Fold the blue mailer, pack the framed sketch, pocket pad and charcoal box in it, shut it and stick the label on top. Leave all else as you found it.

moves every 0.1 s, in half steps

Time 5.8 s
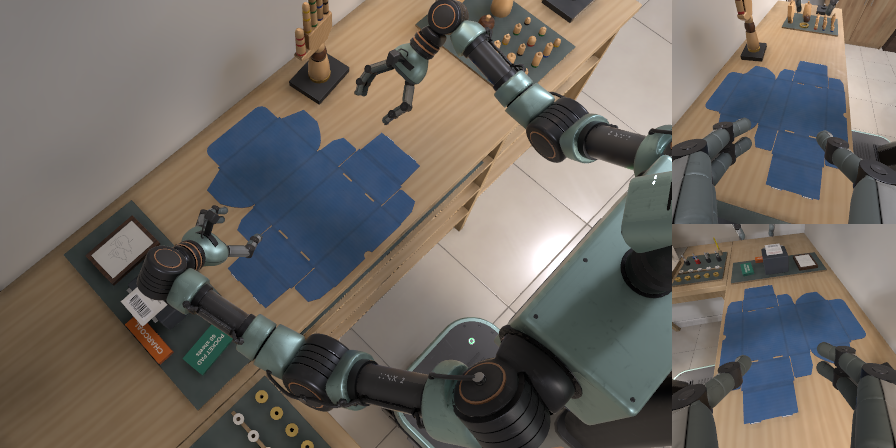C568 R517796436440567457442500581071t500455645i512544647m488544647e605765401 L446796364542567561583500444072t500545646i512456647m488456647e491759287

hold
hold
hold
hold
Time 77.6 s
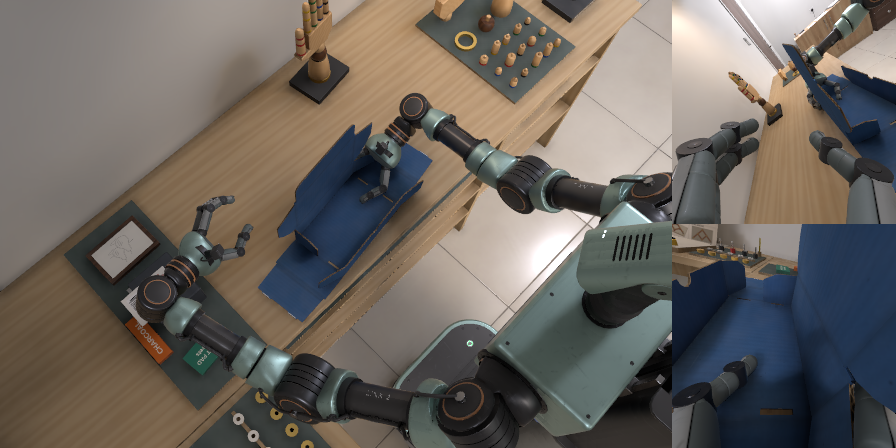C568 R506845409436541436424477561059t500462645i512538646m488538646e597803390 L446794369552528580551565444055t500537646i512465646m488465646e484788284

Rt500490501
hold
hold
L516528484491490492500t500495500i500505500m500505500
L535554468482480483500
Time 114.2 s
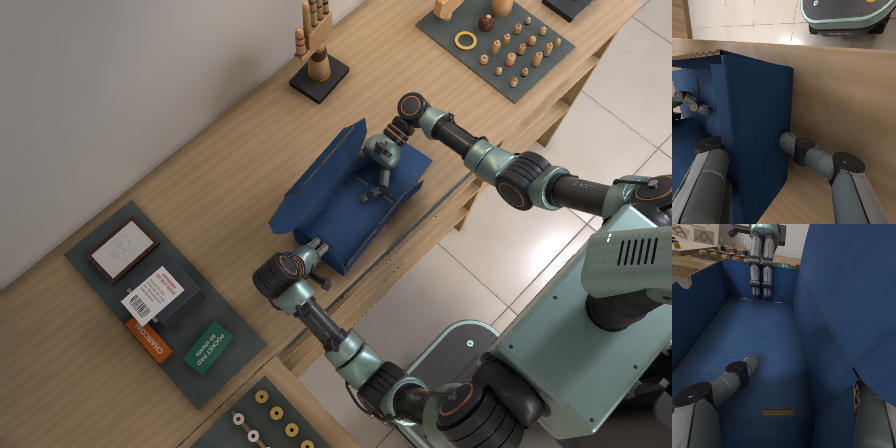C568 R506845408438543434423482561058t500465645i512541646m488538647e594800392 L486846365532584545448555435005t500503638i512482645m488482645e521816286

L508548510
L508550510
hold
hold
L507554509
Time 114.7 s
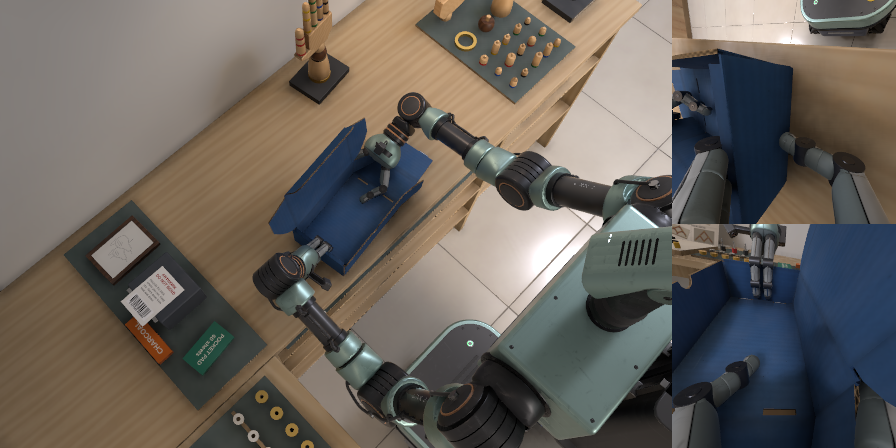C568 R506845408438543434423481561058t500465645i512541646m488538647e594800392 L485846365532584545448555435005t500504638i512481645m488482645e521816286

L507558509
hold
hold
L508550507t500495500i500516496m500515496
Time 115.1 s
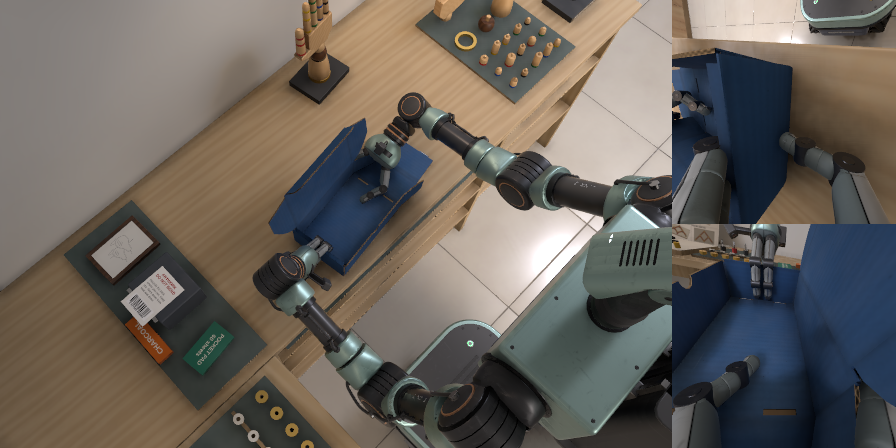C568 R506845408438543434423481561058t500465645i512541646m488539647e594800392 L485846365532584545447555435005t500504638i512481645m488481645e521816286

L506546506t500494500m500516496
Lt500494499
L505546503
hold
L503546502
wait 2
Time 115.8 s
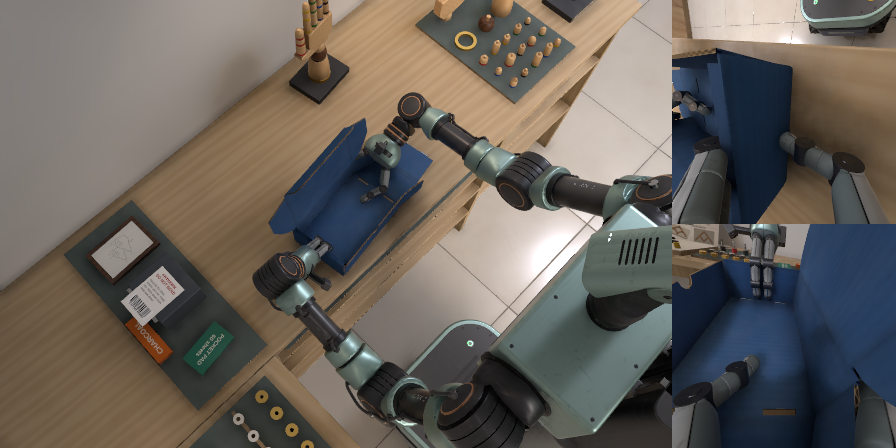C568 R506845408438543434423481561058t500465645i512541646m488539647e594800392 L485846365532584545447555435005t500504638i512481645m488482645e521816286

L503548502
hold
L503552502
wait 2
L502548501t500497499i500508498m500508498
L501544498t500501500i500500501m500501500
L499542497t500502500i500499500m500499500
L499540497t500502501i500501500
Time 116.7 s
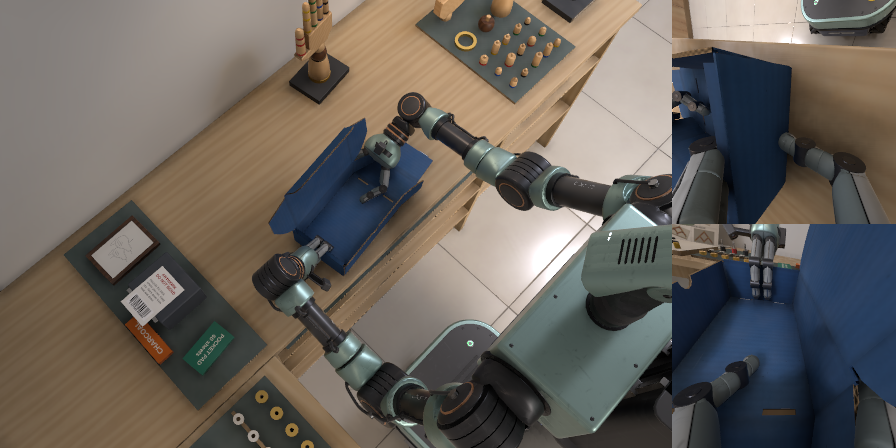C568 R506845408438543434423482561058t500464645i512541646m488539647e595800392 L485847365532583545448556435010t500503637i512475646m488477645e521816285

L499538495
L497536494t500513508i500501501m500501501
Lt500509507i500505500m500505500
Lt500503503i500510499m500510499
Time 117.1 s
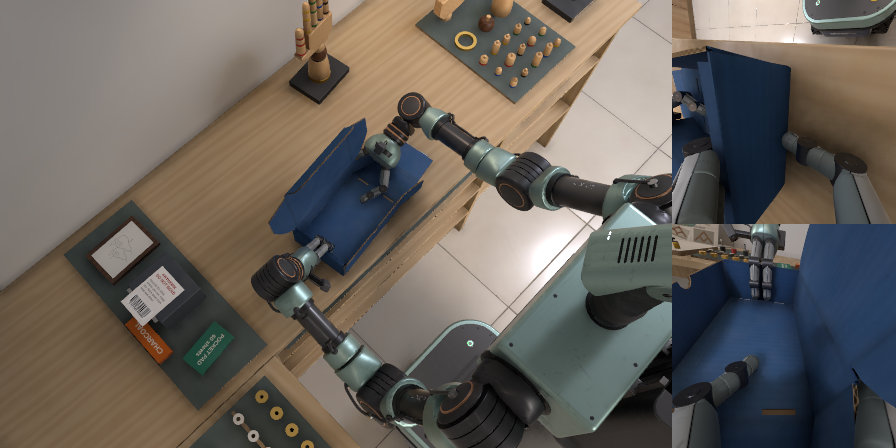C568 R506845409438543435423481561058t500464645i512541646m488539647e595801392 L485847365533582546448557436018t500507639i512471646m488472646e520816284

L497538494t500507504i500507499m500507499
L497540494t500508504
L497544494i500506500m500506500
L497546494
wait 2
L498536496
L497526498
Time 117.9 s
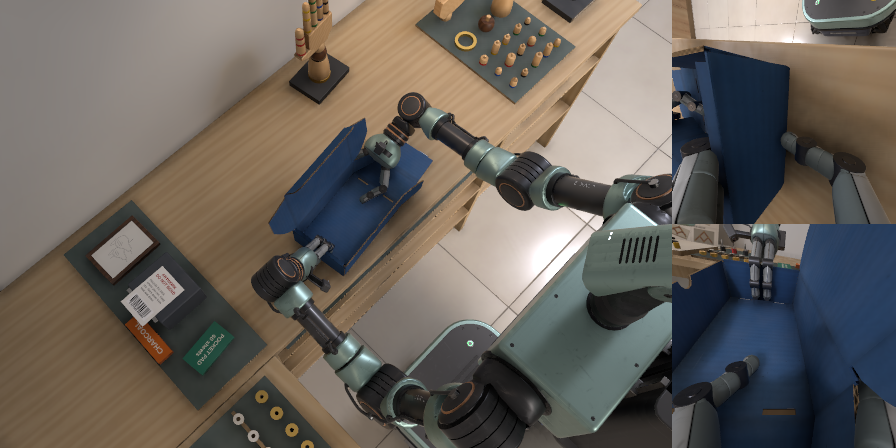C568 R506845408438543434423481561058t500464645i512541646m488539647e594800392 L485848365533583546448556435019t500506639i512470646m488470646e520816285

L498516499
L497506501t500506503i500505500m500505500
L497500501t500501500i500499500m500499500
L497496501t500499499i500496500m500496500
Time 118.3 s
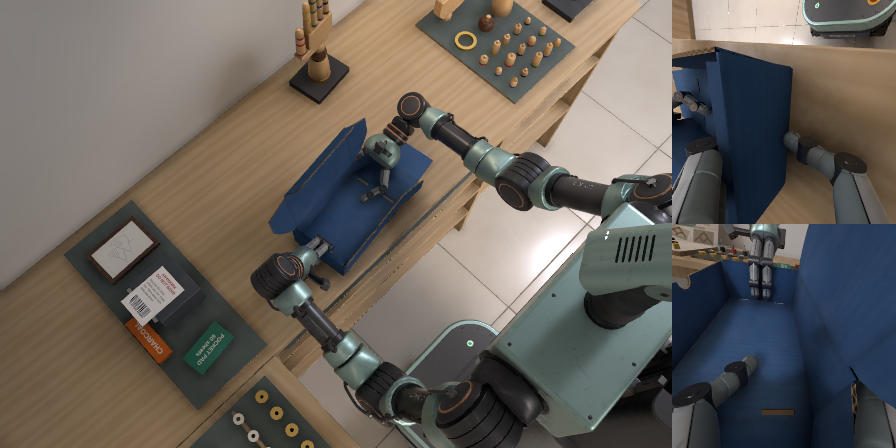C568 R506845409438543434423482561059t500463645i512540646m488539647e595801392 L485847365534583545449556435018t500509641i512473646m488474646e520816285

L497490501t500499499i500494500m500495500
L497484501t500502499i500494500m500495500
L497482501t500503500i500495500m500495500
L497486501t500503500
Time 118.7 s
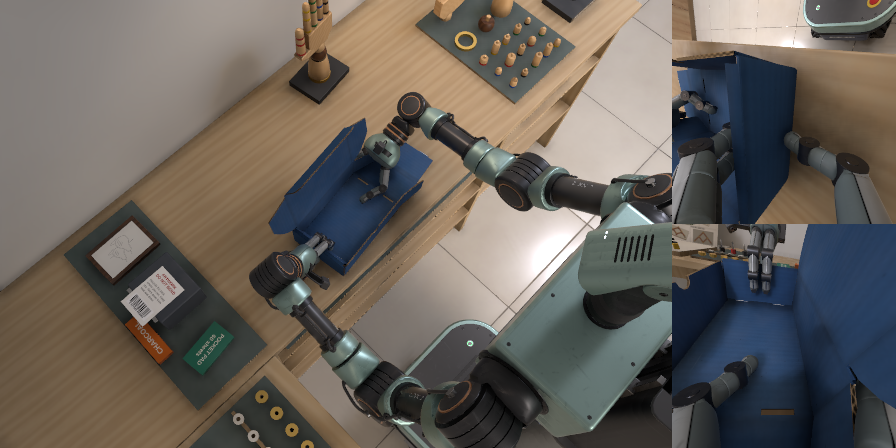C568 R506845409438543435423482561059t500463645i512540646m488539647e595801391 L485844365534583544449556434026t500509640i512466646m488467646e520815285

L499492502m500498500
L499498502i500499500
hold
hold
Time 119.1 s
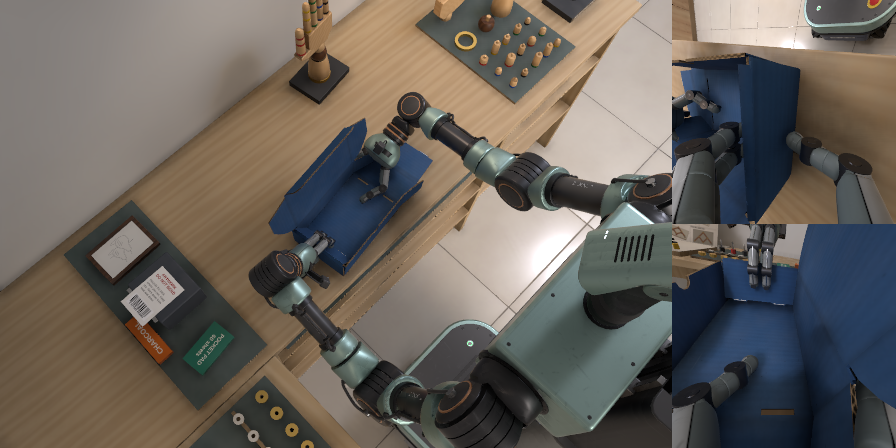C568 R506845409438543435423482561059t500463645i512540646m488539647e595801391 L485842365534583544449556435030t500511640i512464646m488464646e519815286

hold
Li500501500m500501499
L497504501
L496504500m500502499
hold
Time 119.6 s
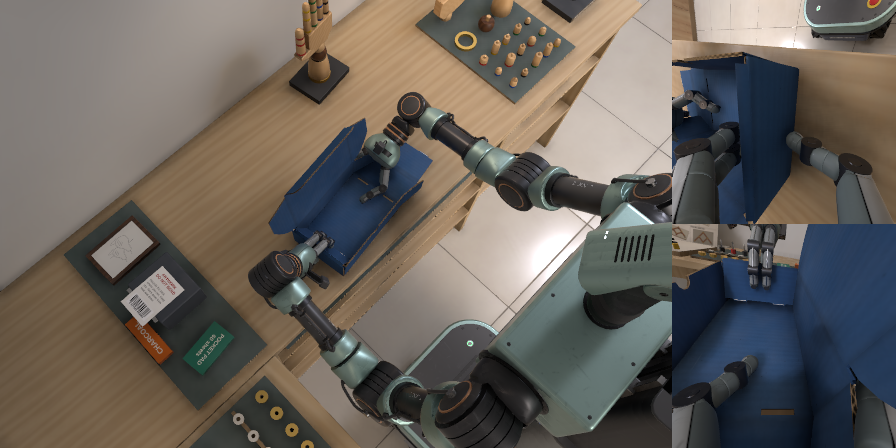C568 R506845409438543435423482561059t500463645i512540646m488539647e595801392 L485843365534583544449556435030t500511640i512464646m488464646e519815285

Li500502500
Lm500503500
Lt500506505i500500501m500500501
L499502502t500505505
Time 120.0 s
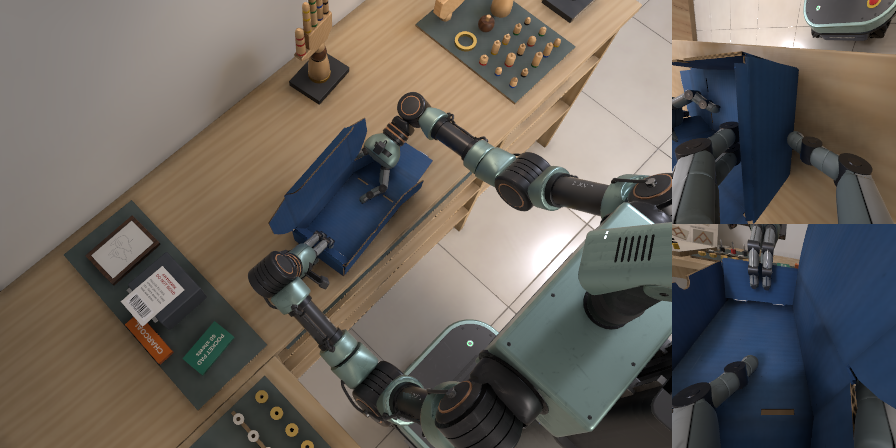C568 R506845409438543435423482561059t500463645i512540646m488539647e595801392 L485843365534583544449556435034t500514643i512463647m488463646e519815285

hold
L501504503t500498501
Lt500496501
L501504503t500496500
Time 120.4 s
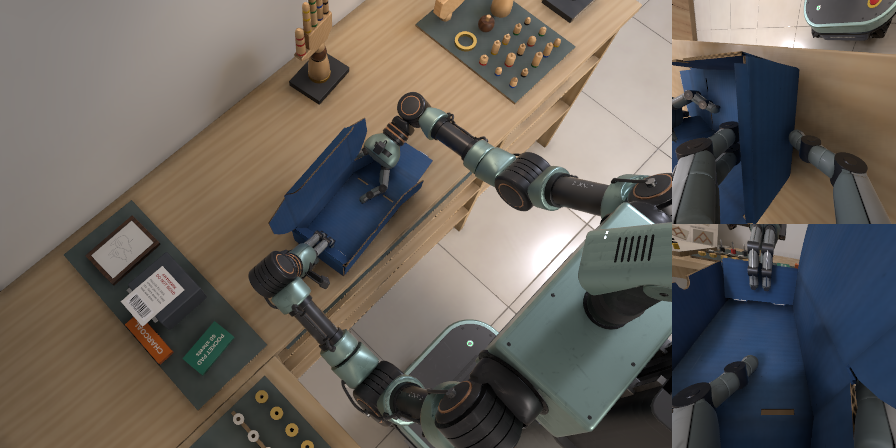C568 R506845409438543435423482561059t500463645i512540646m488539647e595801392 L485843365534583545449556435034t500513645i512463647m488463647e519815286

L501504503t500496500
Lt500495500
L500504500t500499500
L499506502t500493496i500508498m500508499
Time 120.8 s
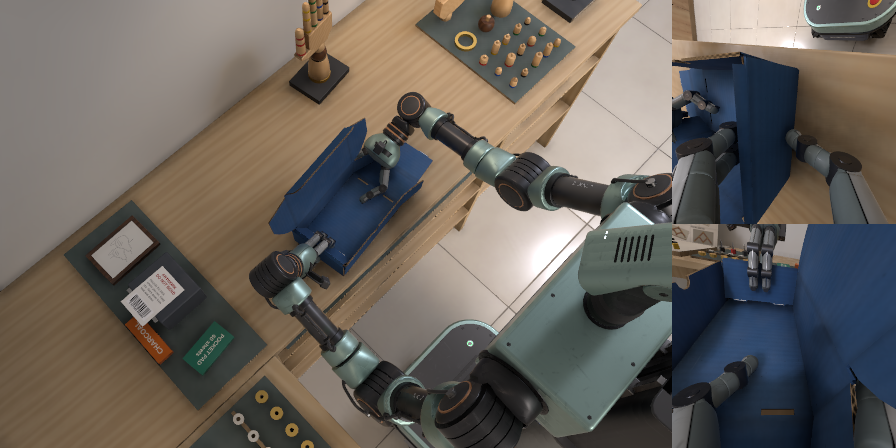C568 R506845409438543435423482561059t500463645i512540646m488539647e595801392 L485843365534583545449556435031t500510646i512463647m488463647e520815285

L501506503t500485492i500515497m500515498
Lt500480489i500520496m500520496
L502502504i500514497m500514497
L503500506t500480490i500511498m500511498
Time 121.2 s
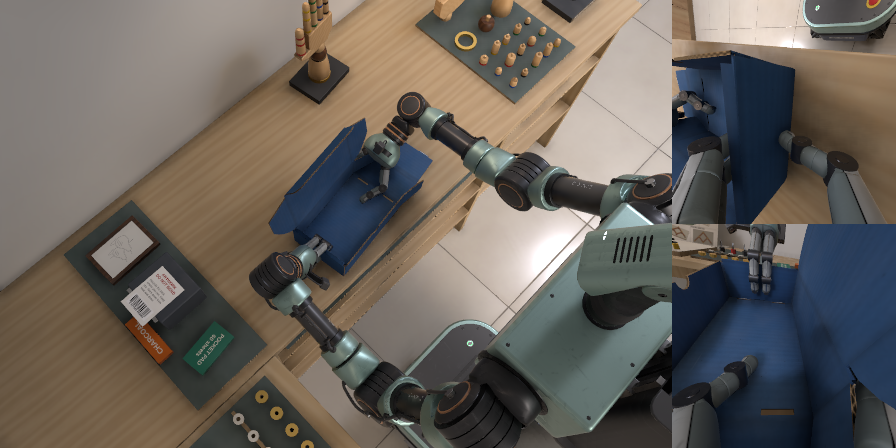C568 R506845409438543434423482561059t500463645i512539646m488539647e595801392 L485845365534583544449556434008t500503642i512478644m488478644e520816285

hold
L505500508t500482491
L507502509m500508498
L507506509i500508498
L506510510
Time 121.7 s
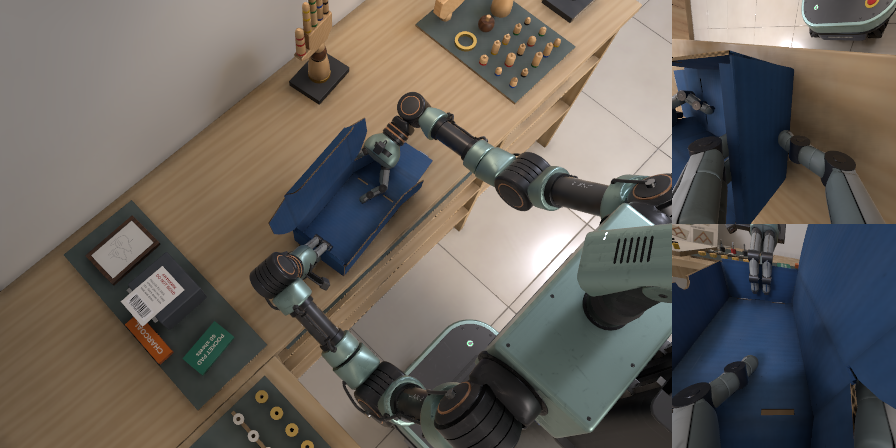C568 R506845409438543435423482561059t500463645i512539646m488539647e595801392 L485845364533584544449555434007t500502642i512478644m488478645e520816285

L507514511t500483491
L507518511
L507522511i500511498m500510498
L509526512
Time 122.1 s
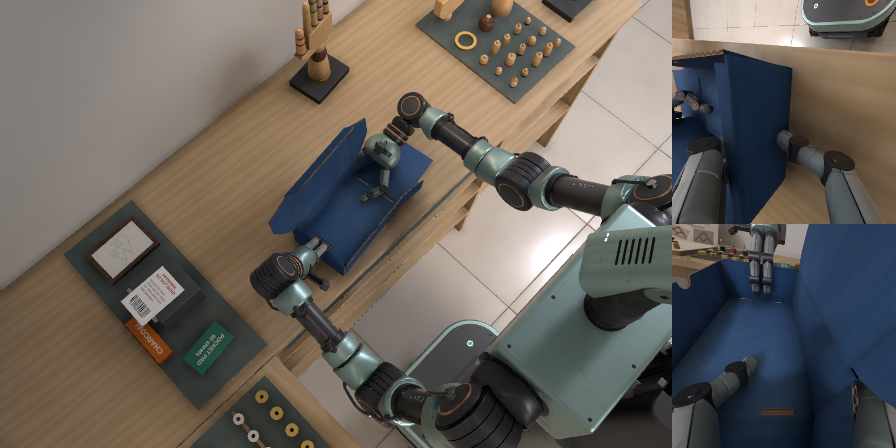C568 R506845409438543435423482561058t500464645i512540646m488539647e595800392 L485845364533584544449555434007t500500642i512477644m488476645e520815285

L509530512499500497500
L511532513497500498500
L511534513496500500500
L512536514
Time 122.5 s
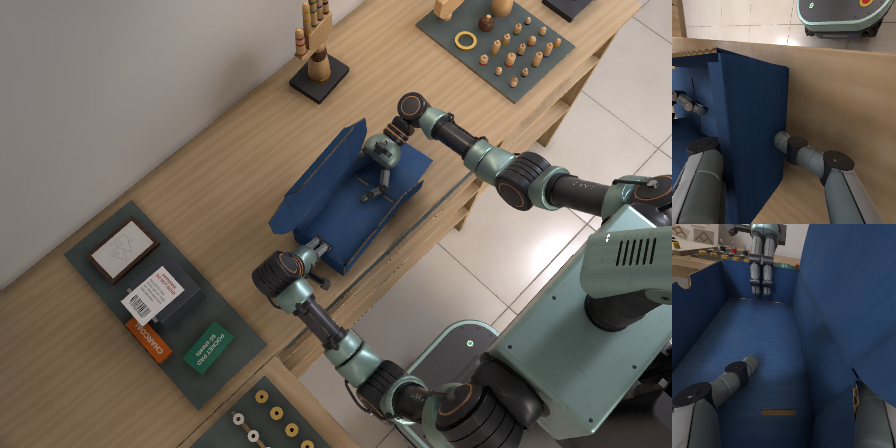C568 R506845409438543435423482561058t500464645i512540646m488539647e595800392 L485846364531586542447552433005t500498639i512476645m488476645e521815286

L511538516498500499500
L513540517497500498500
L513542517497500498500
L515546518497500498500
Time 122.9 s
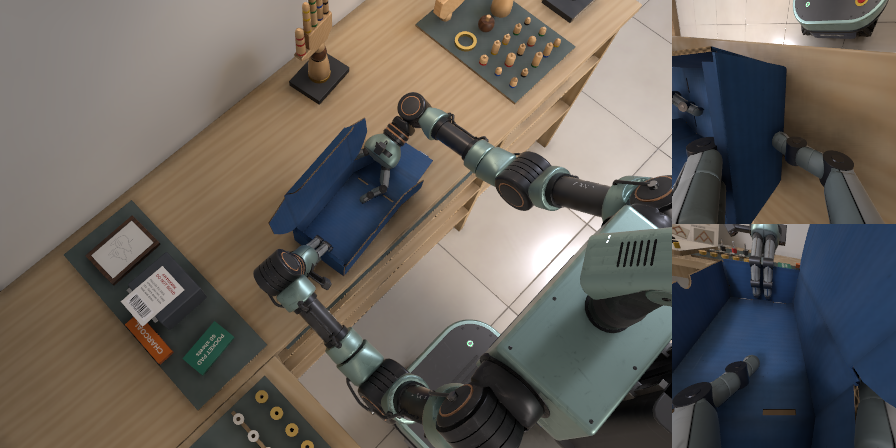C568 R506845408438543435423482561058t500465645i512541646m488539647e595800392 L485847364529587540446550432004t500496638i512475645m488475645e522815287

hold
hold
R502520497 L510538515
R503510499500500500500 L507532511
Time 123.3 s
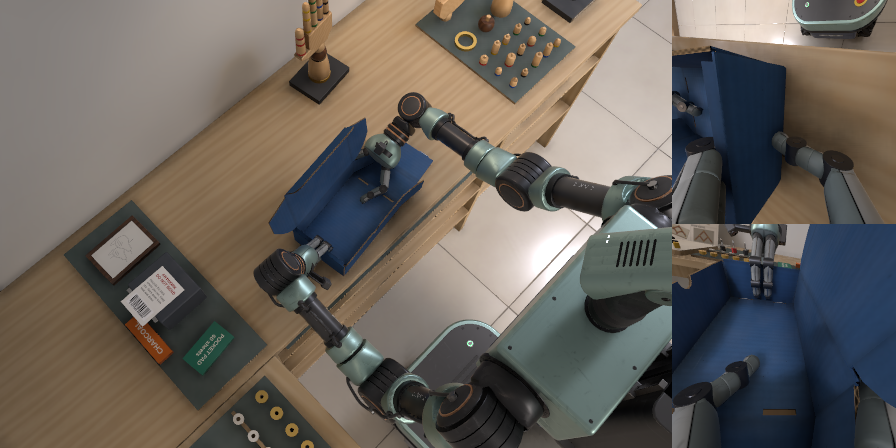C568 R506845408438543435423482561058t500465645i512541646m488539647e595800392 L485847364529587540446549432004t500496638i512475645m488475645e522815288

R505496508 L505526508
R509484517 L502520504
R518474532
R532468544t500501500 L502520501
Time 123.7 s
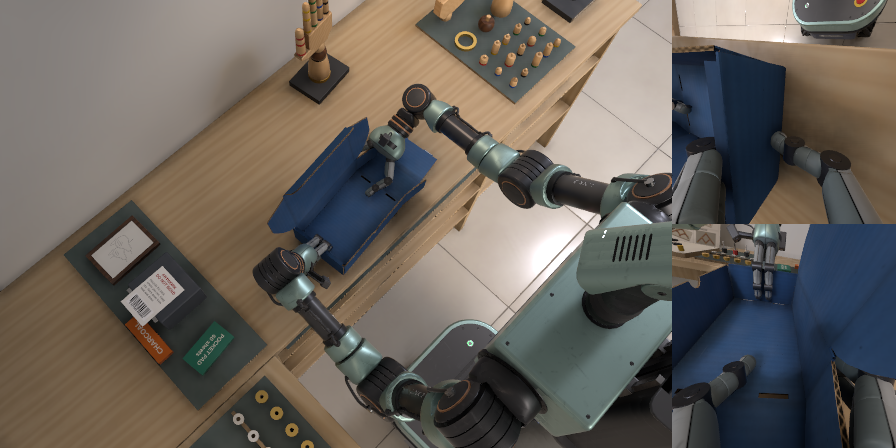C568 R510841414438543435423482561061t500460645i512538646m488539647e597801393 L484847364530587540446550432003t500494639i512475645m488474645e521816287

R543464553t500501500
R551464558
R555460560500502500500
R556458554499506497500t500504500i500496500m500496500
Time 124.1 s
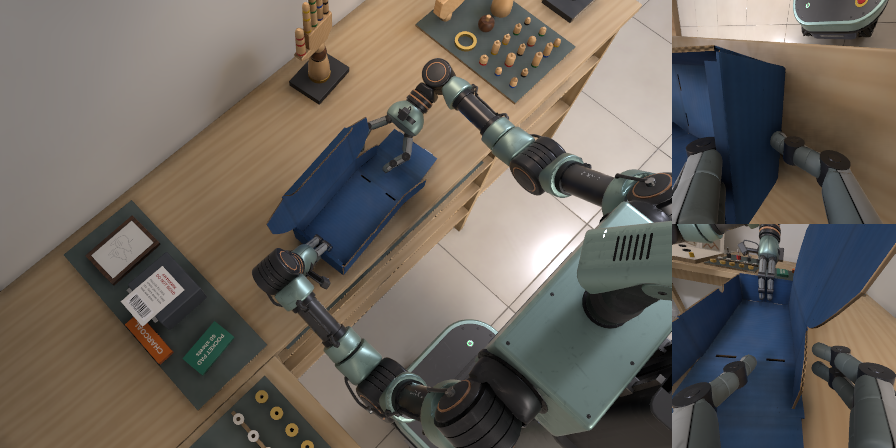C568 R521833426437543436424482562060t500461645i512538646m488538647e604799400 L484847364530586540446550432003t500494639i512474645m488474645e521816287

R547456530498514492500t500505500i500495500m500495500
R537454504496522486500t500506500i500494500m500494500
R525452470494522483500t500512500i500488500m500488500
R514450441492520482500t500505500i500496500m500496500
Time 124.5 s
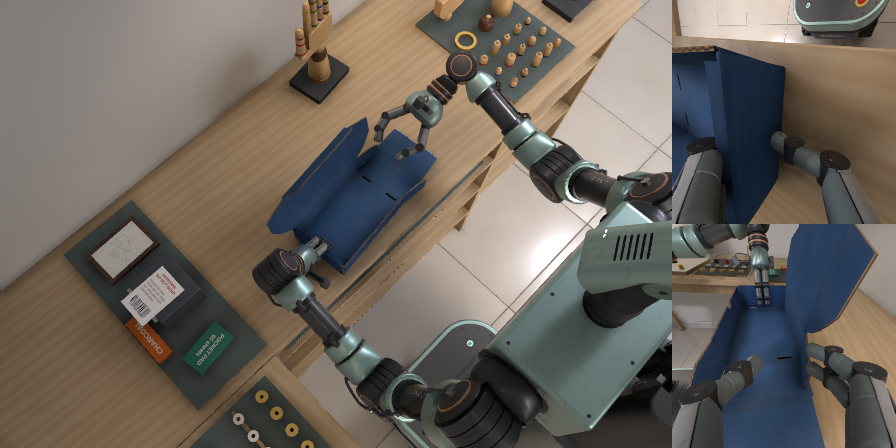C568 R528823424433549444432491573041t500471646i512529646m488529647e615806398 L484847364530586540446550432003t500494639i512474645m488474645e521816287

R499458427492510486500t500508498i500494499m500494499 L504518509
R485468426492498493500t500504500i500496500m500496500 L505518519
R475478432489490498500t500504500i500492500m500495500 L506518534
R473488440491488499500t500503501i500496501 L506518541
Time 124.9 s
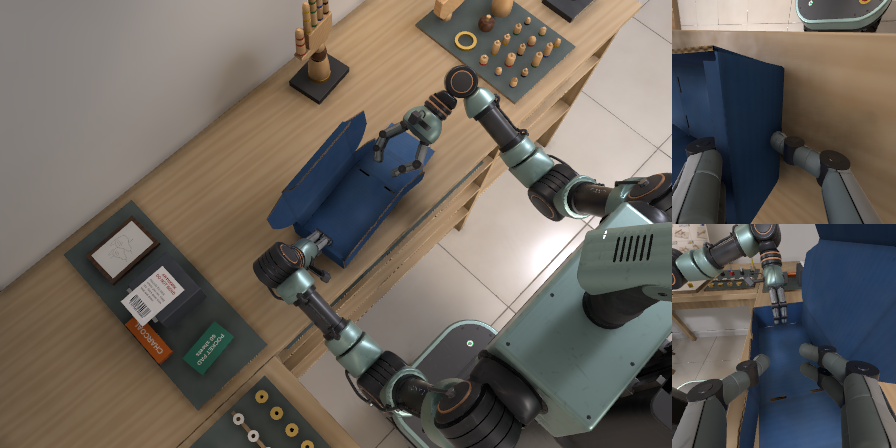C568 R525817409436549440431499572031t500476645i512523646m488525646e615811390 L485847369530586540447550432003t500494639i512474646m488474645e522815290

R472494446493486500500t500504500i500496500m500495500 L509518547
R471498450493488500500i500496500m500495500 L511518548
R469504454493490500500i500498500m500499500 L512518551
R469506454494490499500t500507498i500495499m500496499 L511518553
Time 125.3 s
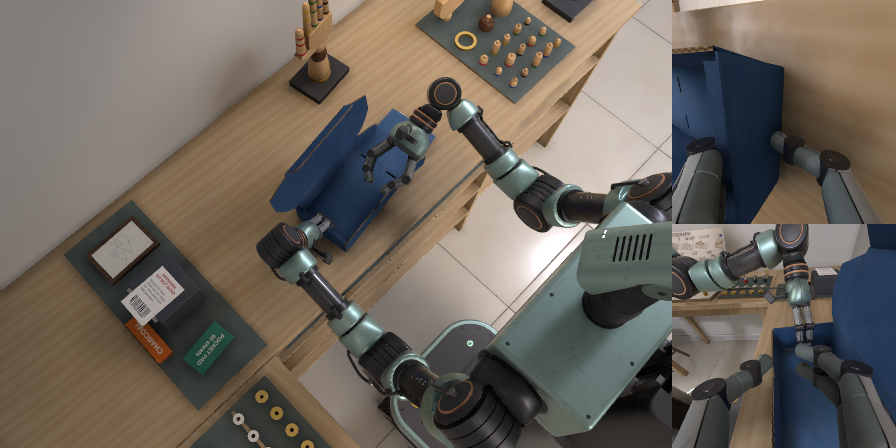C568 R519816399441546433426502567024t500479645i512520646m488521646e607811383 L486847378530586540447550432003t500494639i512474646m488474645e522812299

R466508452496490500500t500501500i500499500m500499500 L512518551
R464510451495490501500t500504499i500496499m500496499 L510518546
R466512459492490502500t500498501i500501500m500500501 L509518540
R469518470492488502500t500498501i500501501 L508518533
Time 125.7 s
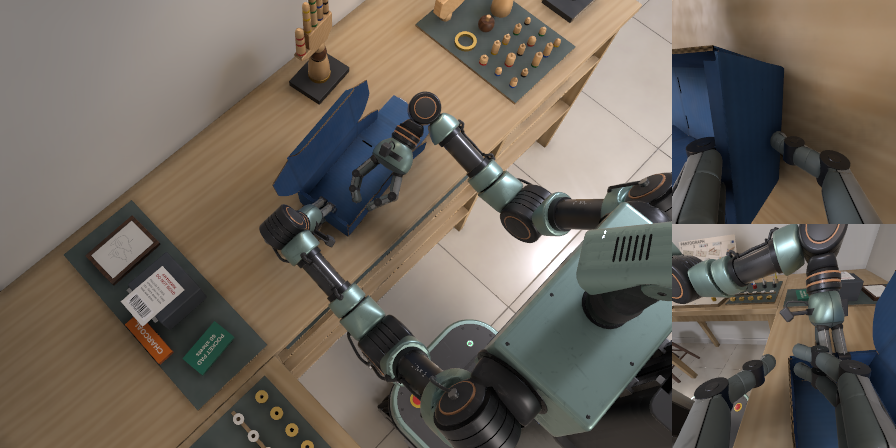C568 R511819388447542426420505560019t500482645i512518646m488519646e599811377 L487847389530586540447550432003t500494639i512474646m488474645e522807306

R469522477492486505500 L508518521
R470524475492486505500
R477518480494490503500
L504518500
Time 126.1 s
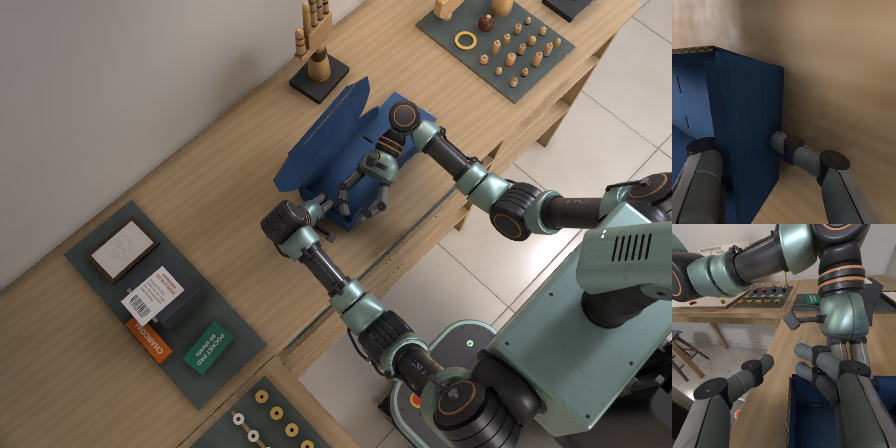C568 R506823383453536420415506552022t500480645i512519647m488520647e593807377 L487847390530586540447550432003t500494639i512474646m488474645e522806308

hold
hold
hold
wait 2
R498502503
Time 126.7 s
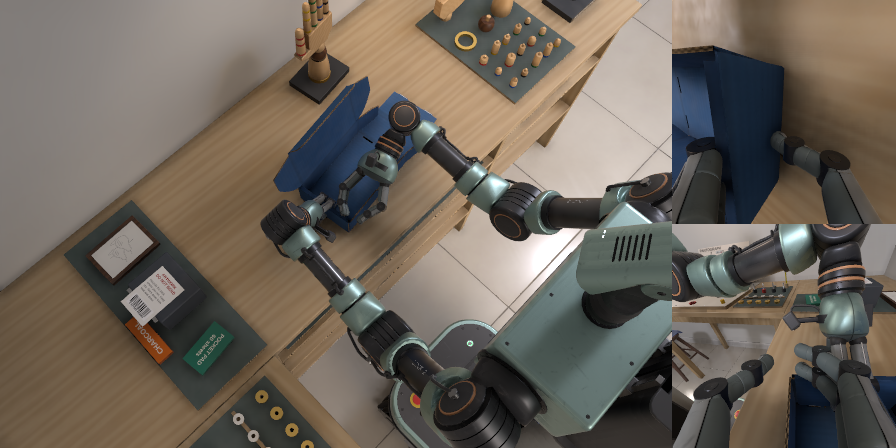C568 R506823383453537420415506553022t500480645i512519647m488520647e592807377 L487847390530586540447550432003t500494639i512474646m488474645e522806308

hold
hold
hold
R500512500
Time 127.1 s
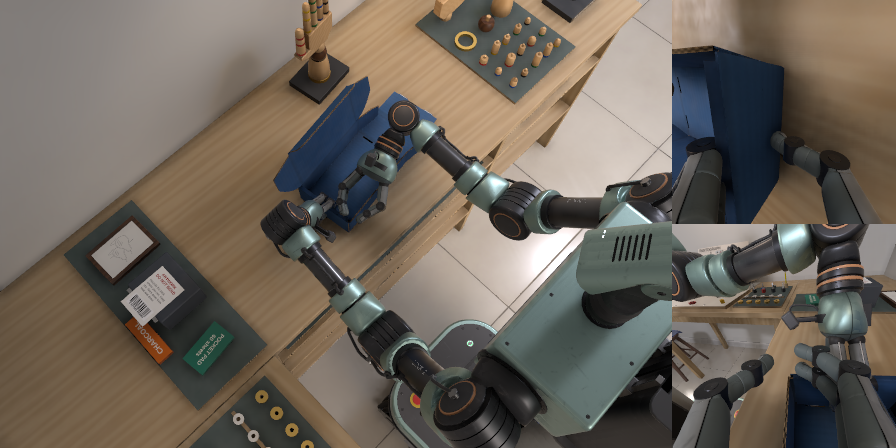C568 R506823383453537420415506553022t500480645i512519647m488520647e592807377 L487847390530586540447550432003t500494639i512474646m488474645e522806308

R498522499
R498522499
R498518499
R500518500
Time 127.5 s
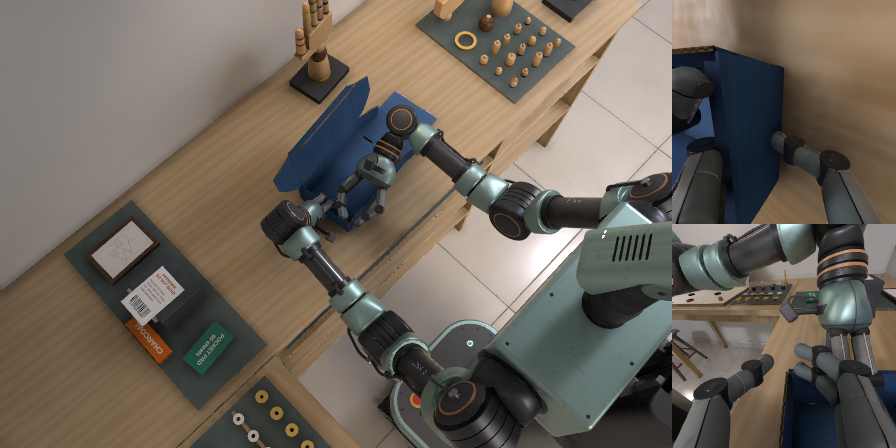C568 R505827383452536420415505553021t500480645i512519647m488518646e592807377 L487847390530586540447550432003t500494639i512474646m488474645e522806308

R501524498
R503530499 L504518500496500500500
R503536499
R505536499
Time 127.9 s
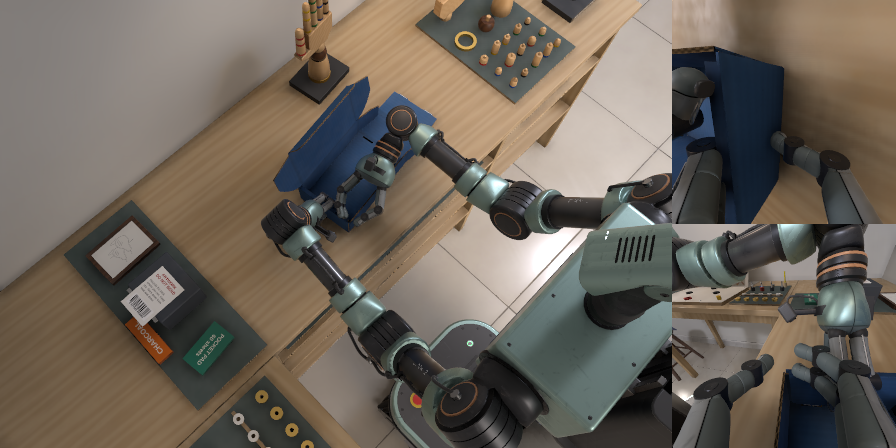C568 R504827383451535420415502553020t500480645i512519647m488515645e592807378 L487847390530587540447550431003t500494639i512474646m488474646e522806309

Rm500505503
hold
R505536499m500506503
Rm500507504
hold
Rm500508504
R505538499m500509504 L503520502
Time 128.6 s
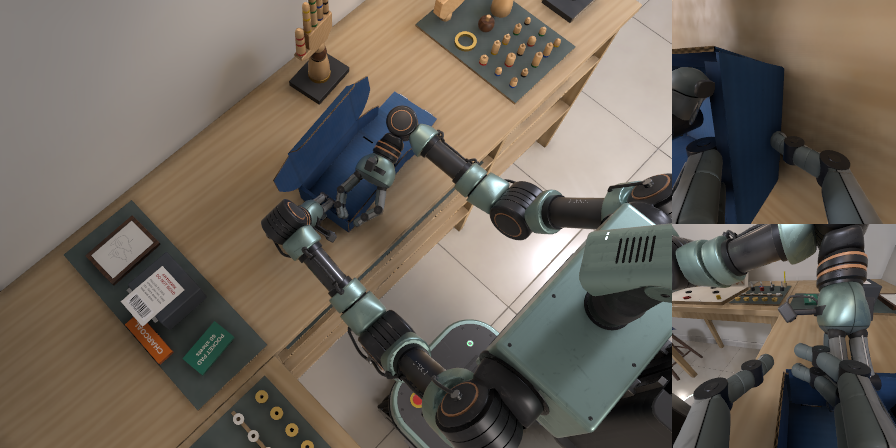C568 R504827383451535420415501553020t500480645i512519647m488516645e592807378 L487847390530587540447550431003t500494639i512474646m488474646e522806309

R506540497m500510505 L505524503
R506542497m500511505 L505526503
R505546499 L506528506
R505548499m500511505 L506530506
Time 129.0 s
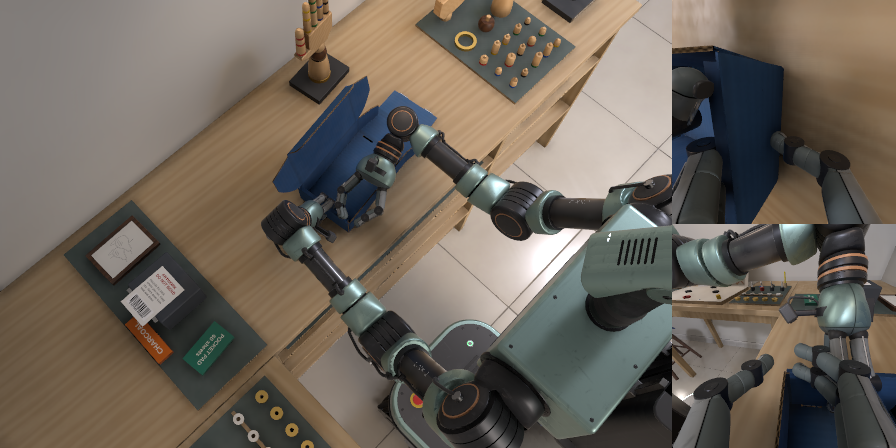C568 R505827383451535420415500553020t500480645i512519647m488517645e592807378 L487847390529587541447550432003t500494639i512474646m488474645e522806309

R505550499 L508532507
Rm500512505
L508532507
Rm500512505
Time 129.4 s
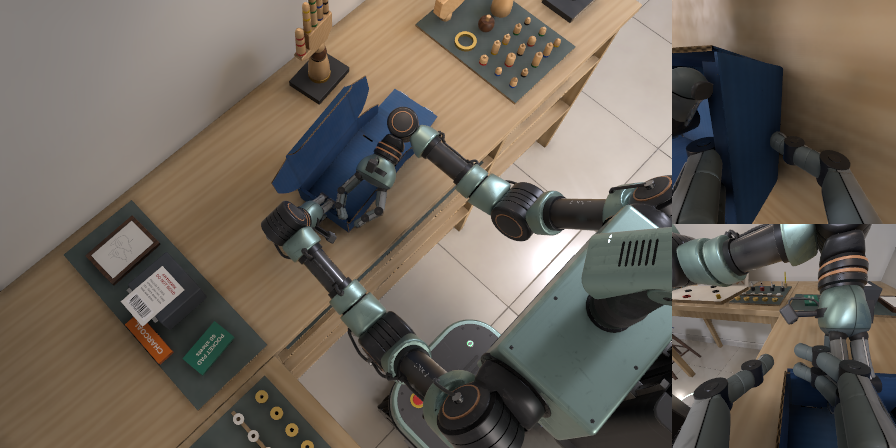C568 R505827382451535420415499553021t500480645i512519647m488517646e592807378 L487847390529586541447550432003t500494638i512474646m488474645e521806309

hold
Rm500513505
Rm500513504
hold
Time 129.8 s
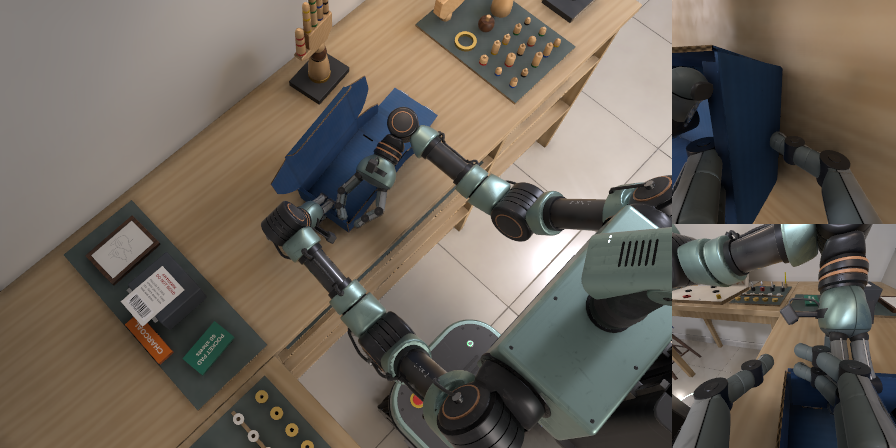C568 R505827382451535420415499552021t500480645i512519647m488518646e592807378 L487847390529586541447550432002t500494638i512474646m488474645e521806308

Rm500513504
R505548503
R505542503m500514504 L508526507
R504532505 L506522506
R503524506 L504518505
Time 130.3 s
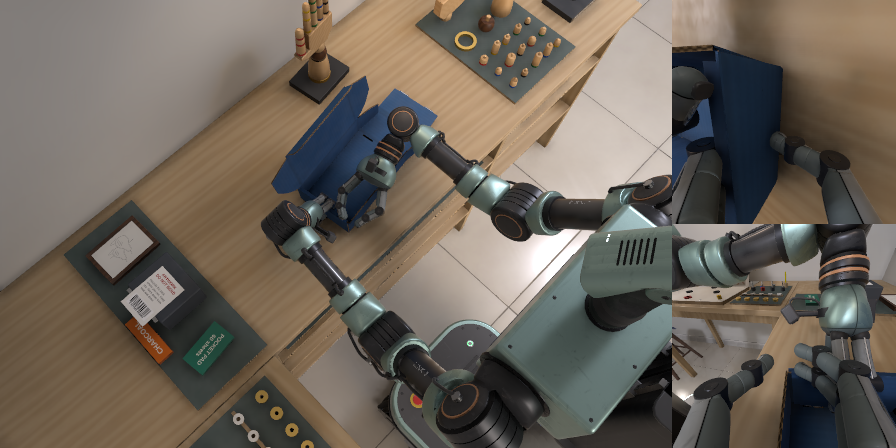C568 R505827383451535420415501552022t500480645i512519647m488519647e592807377 L487847390530587540447550432003t500494638i512474646m488474646e522806309

R503512506 L504514505
R504496509 L502510504
R507478516t500496500i500503499m500516502 L501506503
R519462527t500494500i500506500m500515500 L500504496
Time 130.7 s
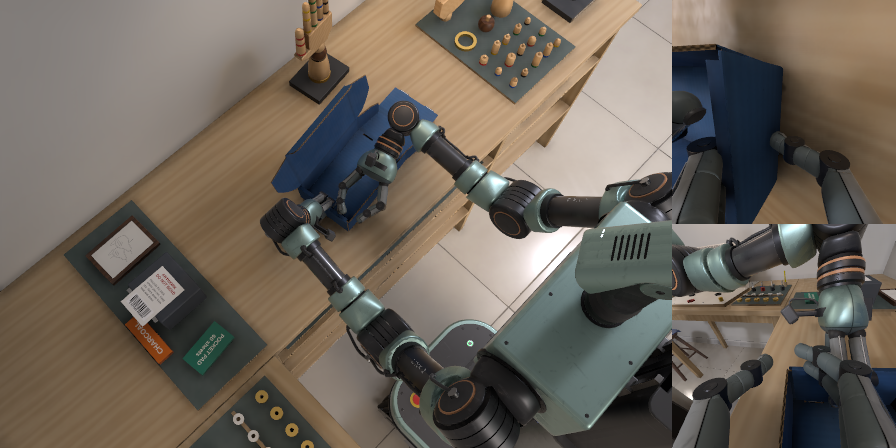C568 R506824385452536420415505553031t500478645i512520647m488532650e593807378 L487847391530587539447550431003t500494639i512474646m488474646e522806309

R532458540500504500500t500497500i500503500m500498498 L499506486
R539470551498510503500t500492500i500509500m500497497 L497506477500502500500t500492495i500514495m500515495
R542480555500514504500i500507500 L495506469500504500500
R540488558500518504500m500499499 L494506466
